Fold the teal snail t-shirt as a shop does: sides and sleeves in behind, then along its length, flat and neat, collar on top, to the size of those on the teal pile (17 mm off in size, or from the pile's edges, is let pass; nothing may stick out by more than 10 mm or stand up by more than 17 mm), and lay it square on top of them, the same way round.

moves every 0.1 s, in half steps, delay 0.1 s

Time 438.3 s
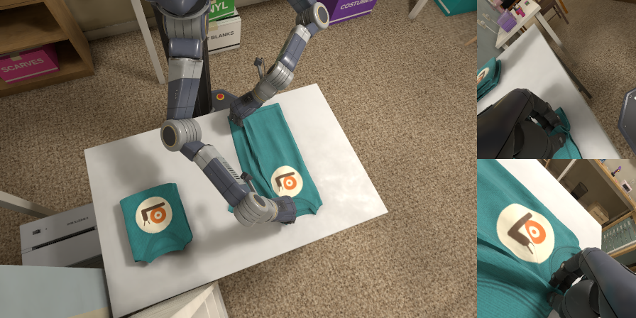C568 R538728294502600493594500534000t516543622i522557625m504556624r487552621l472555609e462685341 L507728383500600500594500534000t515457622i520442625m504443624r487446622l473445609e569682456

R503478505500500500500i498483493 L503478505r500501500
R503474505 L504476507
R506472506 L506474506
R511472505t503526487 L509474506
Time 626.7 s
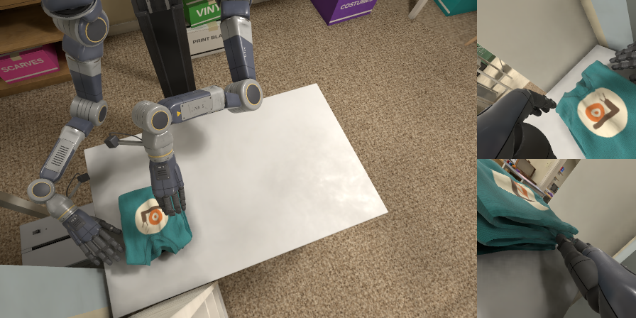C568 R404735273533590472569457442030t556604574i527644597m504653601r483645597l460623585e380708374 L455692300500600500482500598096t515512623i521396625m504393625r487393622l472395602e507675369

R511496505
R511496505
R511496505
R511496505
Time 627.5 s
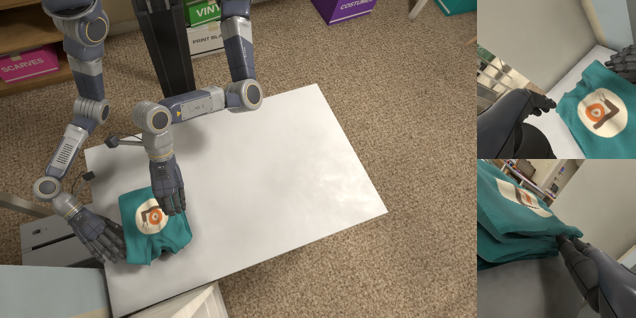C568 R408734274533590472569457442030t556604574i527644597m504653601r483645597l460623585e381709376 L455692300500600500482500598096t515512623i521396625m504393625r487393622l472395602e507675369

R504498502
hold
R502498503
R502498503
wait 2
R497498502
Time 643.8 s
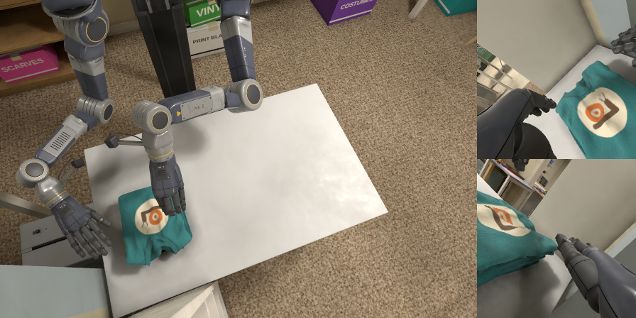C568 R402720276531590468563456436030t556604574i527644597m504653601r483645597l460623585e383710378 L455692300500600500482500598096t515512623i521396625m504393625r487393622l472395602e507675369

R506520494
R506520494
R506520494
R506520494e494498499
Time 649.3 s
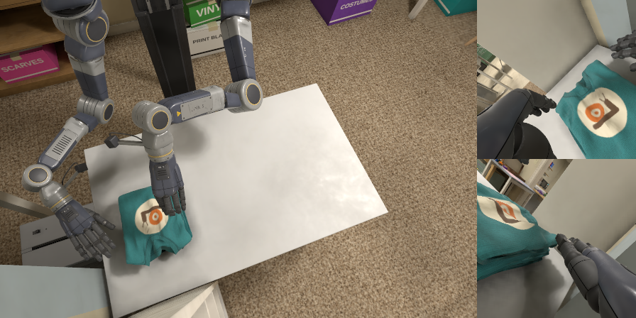C568 R403723276532589468563455437030t556604574i527644597m504653601r483645597l460623585e384710378 L455692300500600500482500598096t515512623i521396625m504393625r487393622l472395602e507675369

R495468518501502502500
R494468521502504503500
R494470523504504502500
R492472524504504502500e492500506
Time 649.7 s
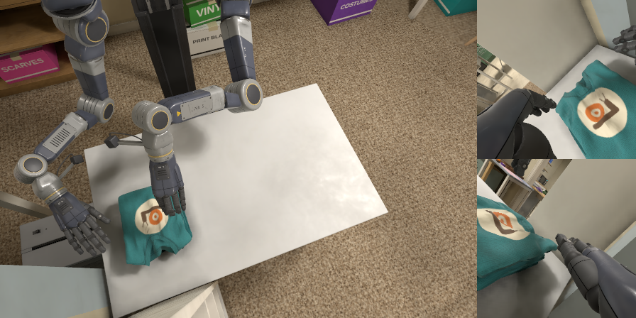C568 R401716279529590469563457435030t556604574i527644597m504653601r483645597l460623585e383711379 L455692300500600500482500598096t515512623i521396625m504393625r487393622l472395602e507675369

R492472524505506504500
R494474523505506504500
R494478523505506504500
R494482523505506504500
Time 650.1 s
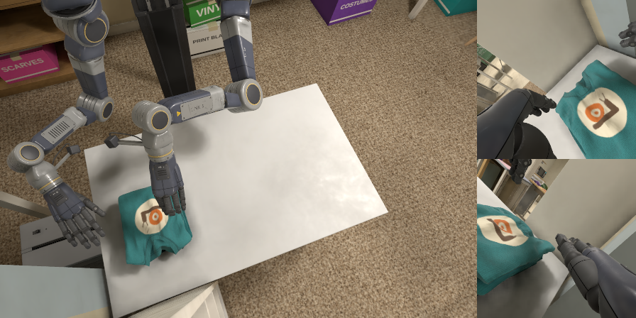C568 R399711284526592471561461431030t556604574i527644597m504653601r483645597l460623585e383711380 L455692300500600500482500598096t515512623i521396625m504393625r487393622l472395602e507675369

R495484522503504505500
R494486521502504503500
R497488517504504502500
R497492514504504502500
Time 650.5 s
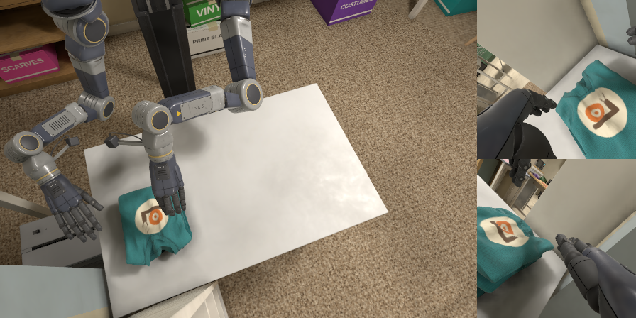C568 R397708289522594472559465427030t556604574i527644597m504653601r483645597l460623585e383711382 L455692300500600500482500598096t515512623i521396625m504393625r487393622l472395602e507675369

hold
hold
R501496502
hold
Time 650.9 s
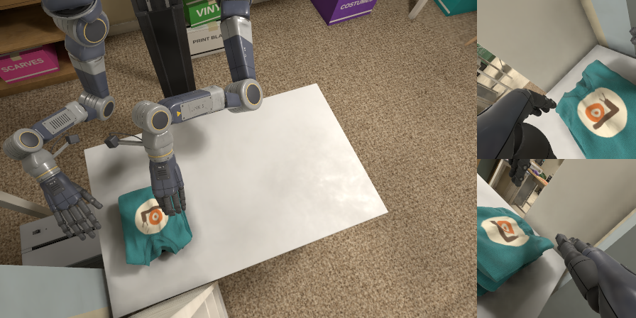C568 R397707290521594473558466426030t556604574i527644597m504653601r483645597l460623585e383712382 L455692300500600500482500598096t515512623i521396625m504393625r487393622l472395602e507675369

hold
hold
R507498503499502498500
R514500503501506497500
R518500502499508496500
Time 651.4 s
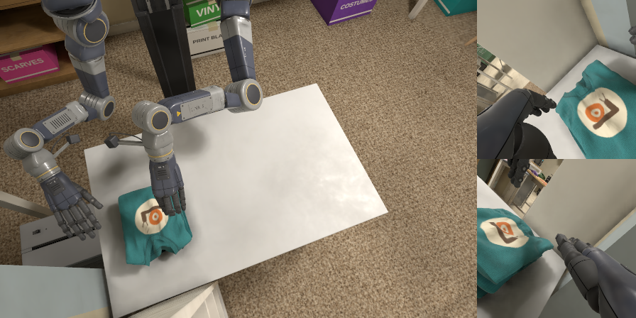C568 R397707290521594473557466425030t556604574i527644597m504653601r483645597l460623585e383712382 L455692300500600500482500598096t515512623i521396625m504393625r487393622l472395602e507675369

R523500502499508496500
R524500501501510494500
R527500501500512493500
R530502502500512493500
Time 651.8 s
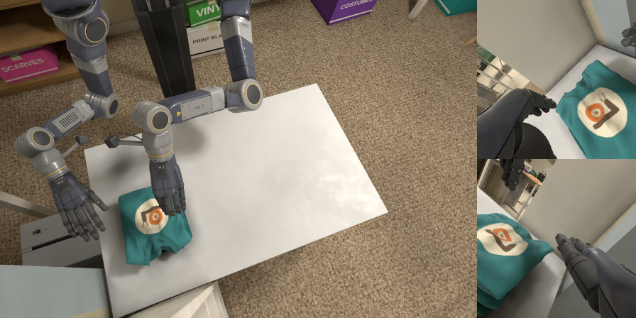C568 R402707290523593472550464421030t556604574i527644597m504653601r483645597l460623585e386713384 L455692300500600500482500598096t515512623i521396625m504393625r487393622l472395602e507675369

R529504500500512493500
R531506499500512493500
R531506499498512494500
R529508497498512494500
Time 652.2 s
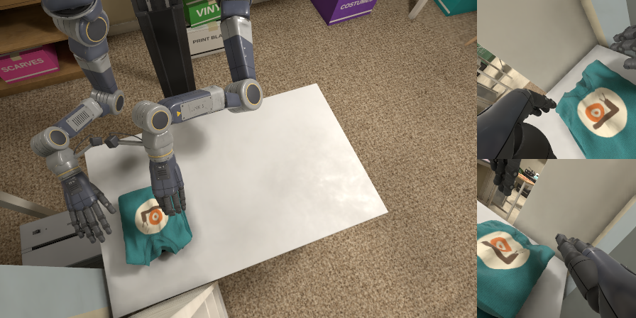C568 R409709289526592470540462417030t556604574i527644597m504653601r483645597l460623585e390714388 L455692300500600500482500598096t515512623i521396625m504393625r487393622l472395602e507675369

R529510497500512493500
R529510497500510493500
R528510496498508494500
R524512493499508496500
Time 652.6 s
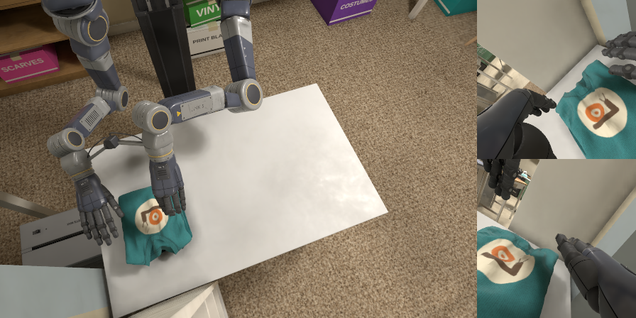C568 R415711288528590468531460414030t556604574i527644597m504653601r483645597l460623585e393715392 L455692300500600500482500598096t515512623i521396625m504393625r487393622l472395602e507675369

R523514495501506497500
R523514495499504498500
R520514494499504498500
R517514493
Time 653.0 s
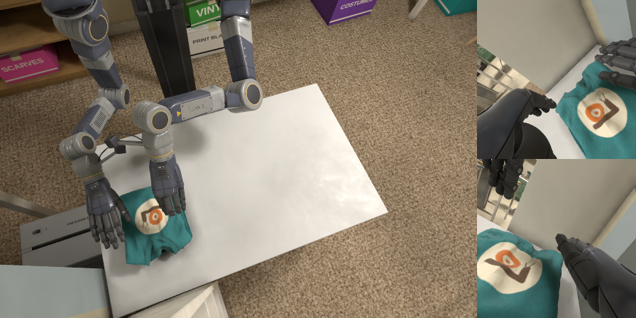C568 R420714286528590466526459412030t556604574i527644597m504653601r483645597l460623585e394715394 L455692300500600500482500598096t515512623i521396625m504393625r487393622l472395602e507675369

R514514493499502498500
R514516493
R513520494500500500500
R508518494
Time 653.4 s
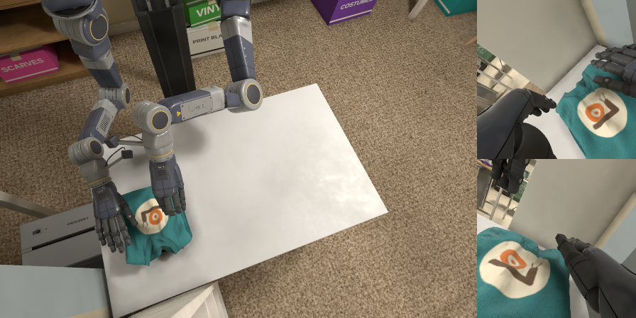C568 R424718284529590466524459412030t556604574i527644597m504653601r483645597l460623585e395715394 L455692300500600500482500598096t515512623i521396625m504393625r487393622l472395602e507675369

R507518496
R508516497
R506512498
R504506499
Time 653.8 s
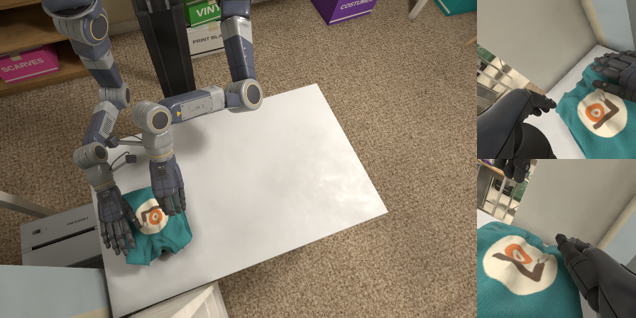C568 R425723282529590466524459412030t556604574i527644597m504653601r483645597l460623585e395715394 L455692300500600500482500598096t515512623i521396625m504393625r487393622l472395602e507675369

R503504501
R502504503
R503506505
R505508504
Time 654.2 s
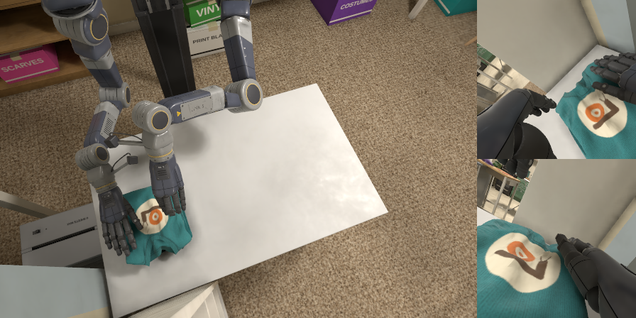C568 R426724282529590466524459412030t556604574i527644597m504653601r483645597l460623585e395715395 L455692300500600500482500598096t515512623i521396625m504393625r487393622l472395602e507675369

R505512504
R505512504
R505512504
R505512504
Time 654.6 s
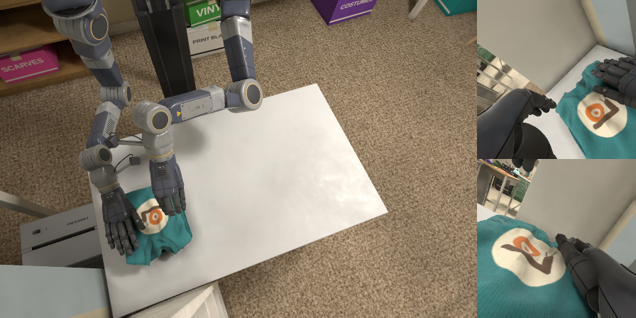C568 R426727283529590466524459412030t556604574i527644597m504653601r483645597l460623585e396715396 L455692300500600500482500598096t515512623i521396625m504393625r487393622l472395602e507675369

R507512503
R507512503
R505512504
R503510505
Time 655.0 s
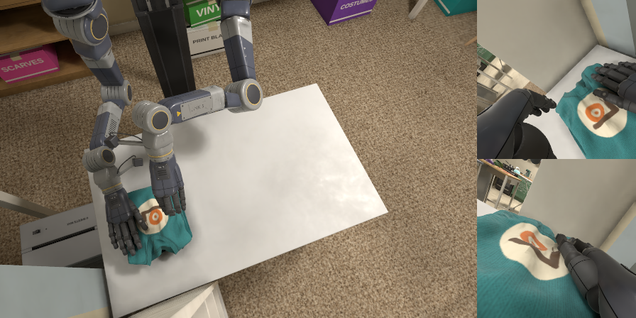C568 R428730283529590466524459412030t556604574i527644597m504653601r483645597l460623585e396716397 L455692300500600500482500598096t515512623i521396625m504393625r487393622l472395602e507675369

R502508503
Rm500500501
R502504503
Rm500499502
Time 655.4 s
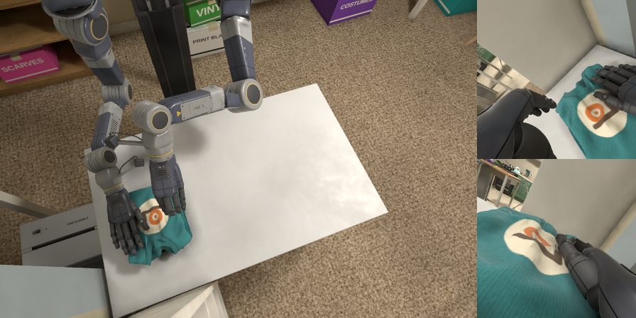C568 R428732283529589466524459412030t556604574i527644597m504655601r483645597l460623585e396716398 L455692300500600500482500598096t515512623i521396625m504393625r487393622l472395602e507675369

hold
Rm500498502
Ri500499500
Rm501498502
Rm501498502
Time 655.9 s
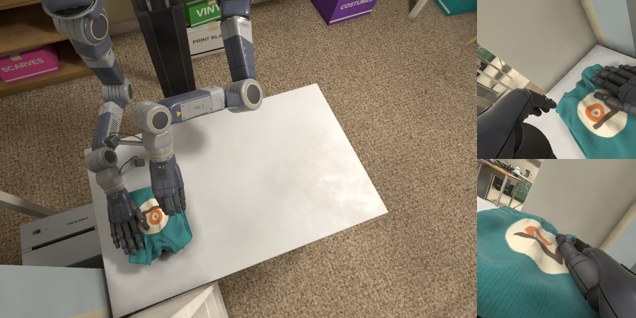C568 R428732283529589466524458412030t556604574i527644597m504654601r482645597l460623585e396716398 L455692300500600500482500598096t515512623i521396625m504393625r487393622l472395602e507675369

R501502502
R501504502m500497503
hold
R501504502i500500501r500499501
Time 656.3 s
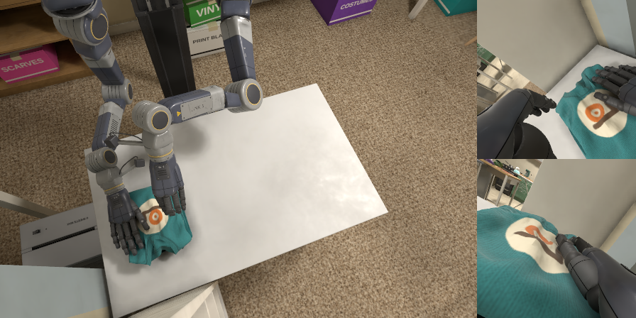C568 R428732283529589466524458412030t556604574i527643596m504654601r483645597l460623585e396716398 L455692300500600500482500598096t515512623i521396625m504393625r487393622l472395602e507675369

hold
hold
R502504503m500496504
Ri500499501m500496505
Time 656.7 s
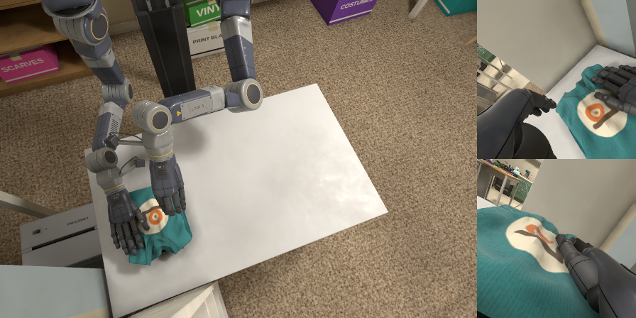C568 R428733283529589465524458413030t556604574i527644596m504654600r482645597l460623585e396716398 L455692300500600500482500598096t515512623i521396625m504393625r487393622l472395602e507675369

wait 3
Rm501495506
hold
hold
Rm500495506
hold
R502496503m500494506
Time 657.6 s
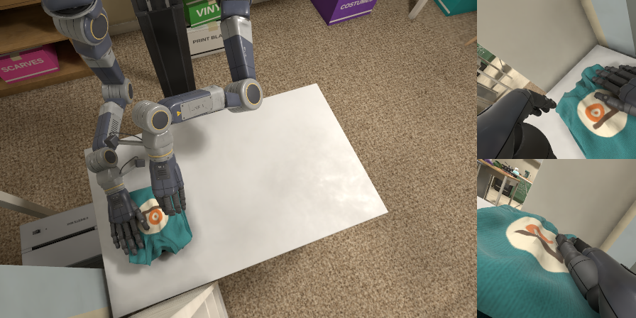C568 R428733283529589465524457413030t556604574i527643597m505654601r482645597l460623585e397716398 L455692300500600500482500598096t515512623i521396625m504393625r487393622l472395602e507675369

R502488503m500495505
R501480502m500495504
R501474502
R501468502m500498501
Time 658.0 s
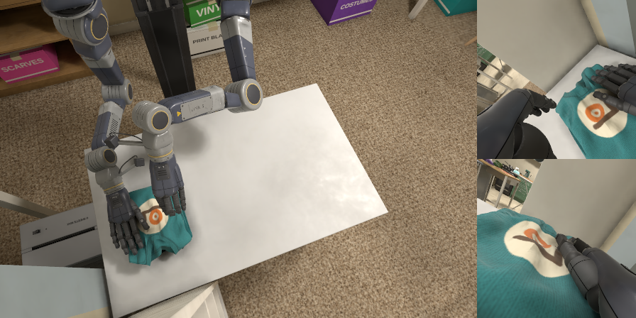C568 R428730283529589466524458412028t556604574i527643597m504651605r482645598l460623585e396716398 L455692300500600500482500598096t515512623i521396625m504393625r487393622l472395602e507675369

R499466503i500500499m500502499
R499468503m500503497
R501472504m500504496
R496472505500498500500i500501500
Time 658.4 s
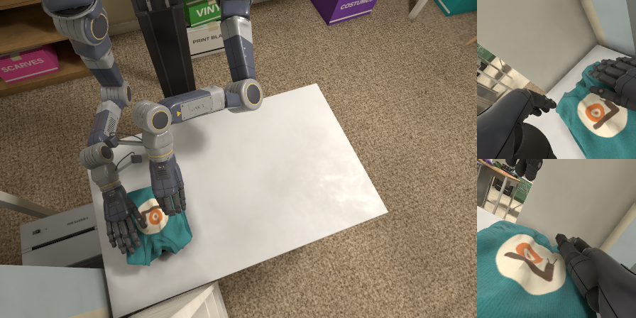C568 R428724283529590466524459412028t556604574i527643597m504651605r482645598l460623585e396715395 L455692300500600500482500598096t515512623i521396625m504393625r487393622l472395602e507675369

R493474504
R489474505499496503500
R484474505501496504500
R480474506501494504500
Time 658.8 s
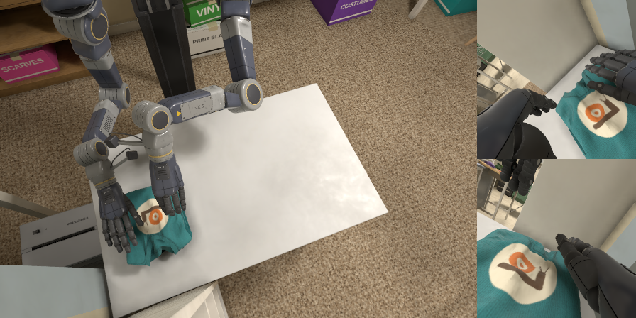C568 R426718284529590467527459413030t556604574i527644597m504653602r482645598l460623585e395715394 L455692300500600500482500598096t515512623i521396625m504393625r487393622l472395602e507675369

R478474507499492503500
R475476509501492504500
R469478508499492506500
R467478508499490506500
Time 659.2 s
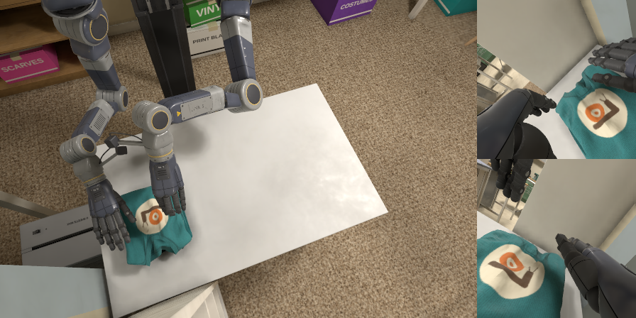C568 R421713285527591468532460414030t556604574i527644597m504653602r482645598l460623585e393715391 L455692300500600500482500598096t515512623i521396625m504393625r487393622l472395602e507675369

R466482510502488506500
R463484510500488507500
R462486508500490507500
R463486510500488507500
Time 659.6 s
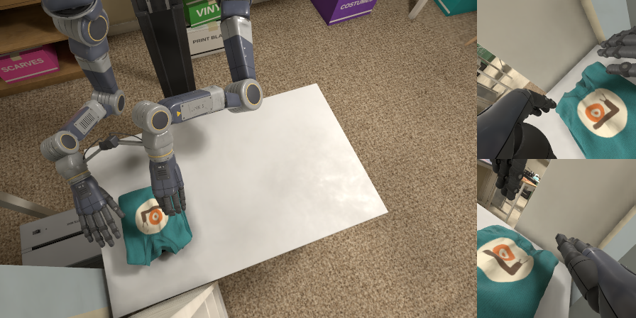C568 R413709287526592470541462417030t556604574i527644597m504653602r482645598l460623585e391714387 L455692300500600500482500598096t515512623i521396625m504393625r487393622l472395602e507675369

R464490512500488507500
R463492510500490507500
R465494509502490506500
R468496509502490506500
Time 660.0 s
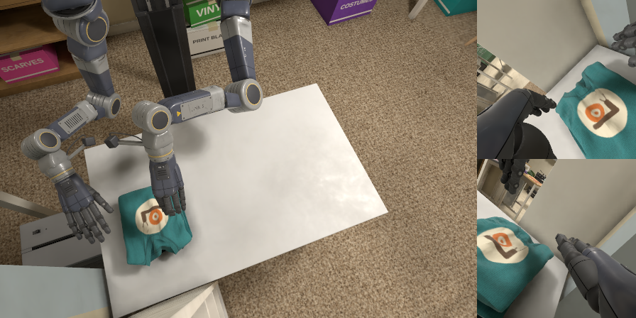C568 R404707289523593472550464422030t556604574i527644597m504653602r482645598l460623585e387713384 L455692300500600500482500598096t515512623i521396625m504393625r487393622l472395602e507675369

R472496509501490504500
R478496507501492504500
R484498505501496504500
R492498503
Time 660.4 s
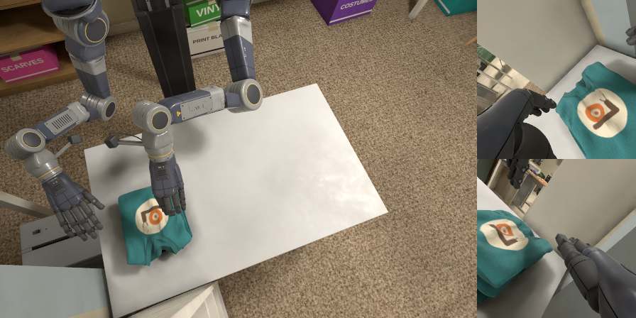C568 R398707290521594474557467425030t556604574i527644597m504653602r482645598l460623585e384712381 L455692300500600500482500598096t515512623i521396625m504393625r487393622l472395602e507675369

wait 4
R502498503
hold
hold
R502498503 L504496507
R502494506 L507496510
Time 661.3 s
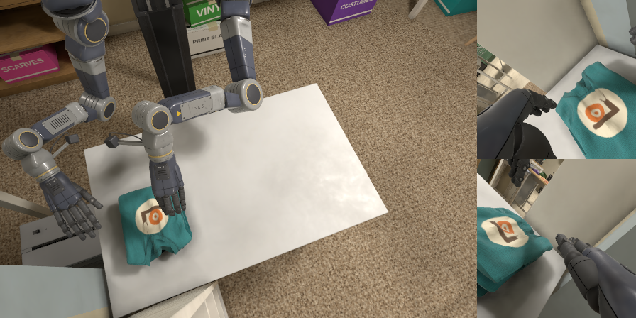C568 R397707290520595474558467425030t556604574i527644597m504653602r482645598l460623585e384711381 L455692300500600500482500598096t515512623i521396625m504393625r487393622l472395602e507675369

R499490510 L511494517499500498500
R498488511501500502500 L515492523497500499500
R497484514 L518490531497502499500
R494482516501500504500 L522488536496502498500
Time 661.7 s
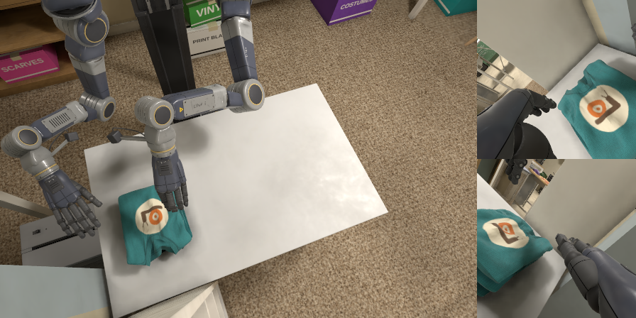C568 R396705291520595475558468425030t556604574i527644597m504653602r482645598l460623585e384711381 L457690303500600499482501598096t515512623i521396625m504393625r487393622l472395602e509676370

R493480519501500504500 L525486538496502498500
R494478521502500503500 L529486543496502498500
R494476521502500503500 L531484547496502498500
R493474522502500503500 L532484548496504498500
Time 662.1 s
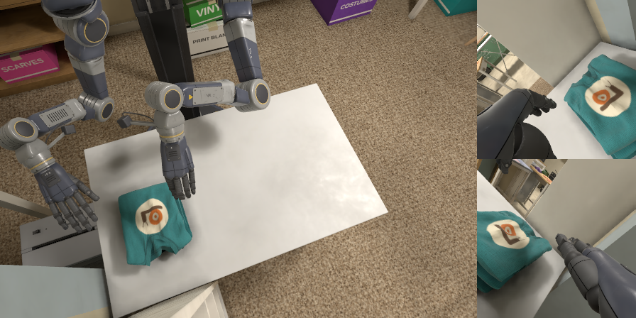C568 R395701295517595476559470425030t556604574i527644597m504653602r482645598l460623585e382711380 L462688311502600496484505599096t515512623i521396625m504393625r487393622l472395602e514680373

R492472524502500503500 L533482550496504498500e531510518
R492474524503500505500 L534482552496502498500e531508518
R494474523502500506500e481492493 L534482554496502498500e528510517
R494472523501500504500 L534484554496502498500
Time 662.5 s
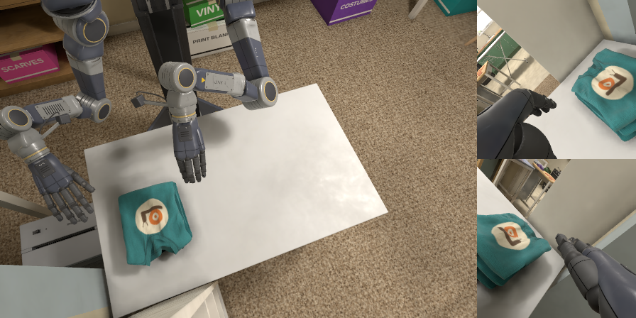C568 R393696300514596477560473424030t556604574i527644597m504653602r482645598l460623585e380710379 L469684322503600492486509599096t515512623i521396625m504393625r487393622l472395602e521683377

R492472524502500503500 L533482550496504498500
R491474523502500503500 L532482548496504498500
R494476521502500503500 L531484547496502498500
R494478521502500503500 L529486543496502498500e538490511
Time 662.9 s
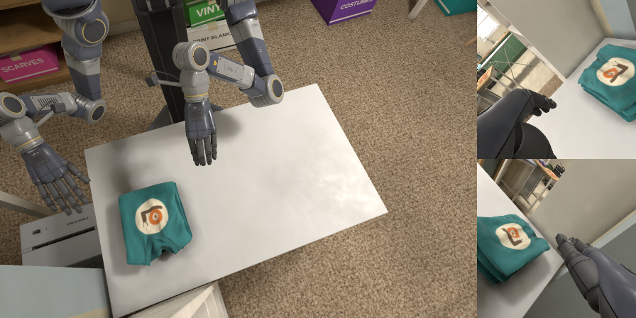C568 R391690305511597478561476424030t556604574i527644597m504653602r482645598l460623585e377708377 L476680333504599488489512599096t515512623i521396625m504393625r487393622l472395602e526686382

R493480519502500503500 L526486540496502498500e555468507
R495482518502500503500 L524488537e557462506
R497484514 L520490530497502499500e545468506
R498486511501500502500 L517492525e533476507
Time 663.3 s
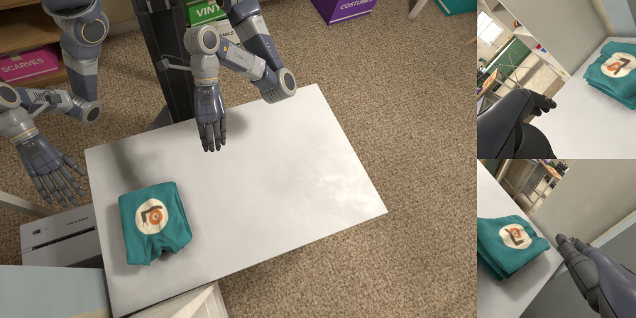C568 R389686308509598480561479424030t556604574i527644597m504653602r482645598l460623585e374706375 L482678341506599485490516598096t515512623i521396625m504393625r487393622l472395602e536681384

R497490509 L510494519e521484506
R497494507e489494502 L506496513500500500500e512490504
R501496504
hold
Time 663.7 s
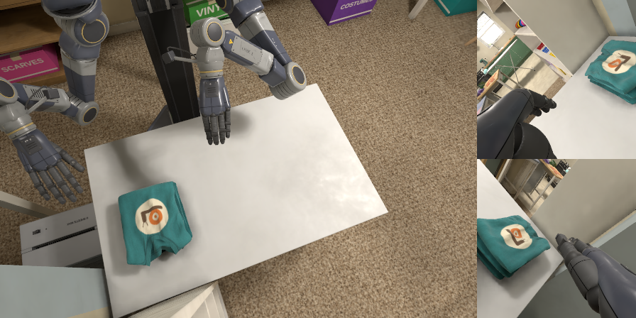C568 R388684310508598481561480424030t556604574i527644597m504653602r482645598l460623585e372705374 L484676345506599484491517598096t515512623i521396625m504393625r487393622l472395602e541677385

L501498502
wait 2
Rt510492504i499495505m500498502
Rt522467521i497488513m500488511r501495506l500499502
Rt514438538i495473522m500474518r502488511l503497505
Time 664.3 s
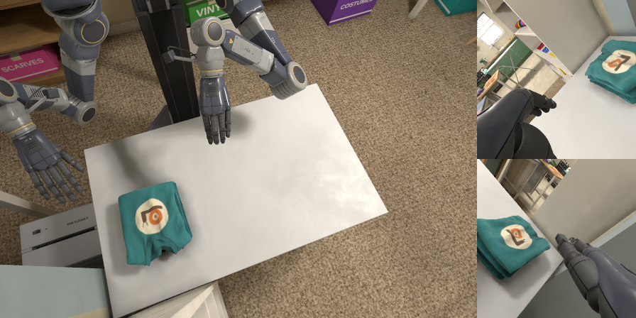C568 R389684310508598481561480424030t557603575i527643598m504653602r482645598l460623585e372705374 L485676345506599484491517598096t515512623i521396625m504393625r487393622l472395602e541677385

Rt480415545i496473520m500467519r504473519l506491511
Rt442414530m500471512r504473516l510484515
Rt450444513i499486507m500481506r503477511l508488510
Rt465471500m500488502r501487505
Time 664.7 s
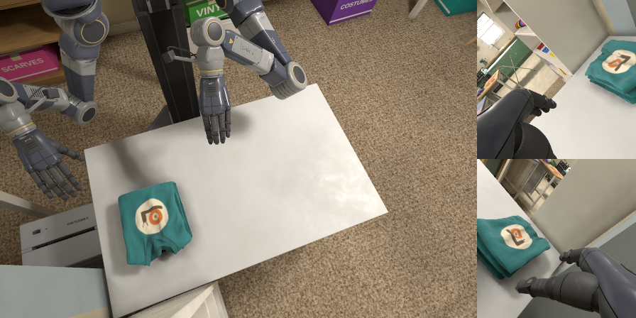C568 R389684310508598481561480424083t551518624i522614621m504619623r486620616l467614595e372705374 L485676345506599484491517598096t515512623i521396625m504393625r487393622l472395602e541677385

Rt487489497l502497502
Rt493495498l501499501
hold
hold
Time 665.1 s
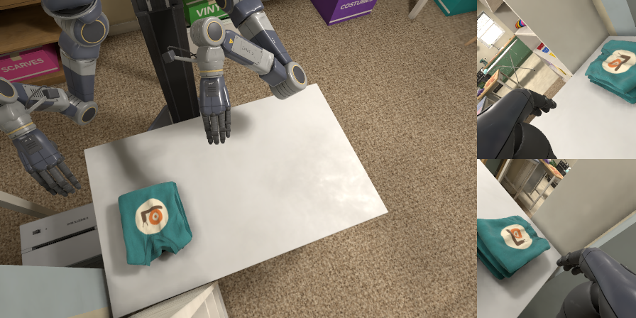C568 R389684310508598481561480424096t516489623i521606624m505607625r487607621l472603603e372705374 L485676345506599484491517598096t515512623i521396625m504393625r487393622l472395602e541677385

hold
hold
hold
hold
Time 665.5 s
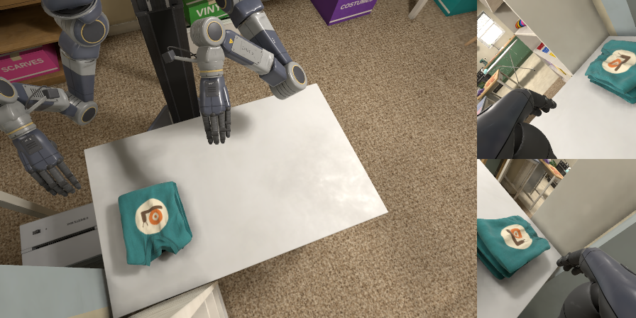C568 R389684310508598481561480424096t515488623i521606624m505607625r487607621l472605602e372705374 L485676345506599484491517598096t515512623i521396625m504393625r487393622l472395602e541677385

hold
hold
hold
hold
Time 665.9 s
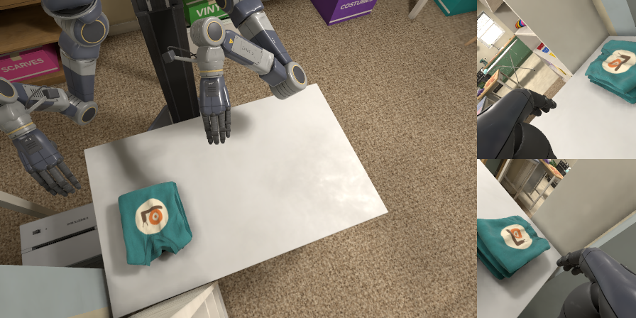C568 R389684310508598481561480424096t515488623i521606624m505607625r487607621l472605602e372705374 L485676345506599484491517598096t515512623i521396625m504393625r487393622l472395602e541677385

hold
hold
hold
hold
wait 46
done
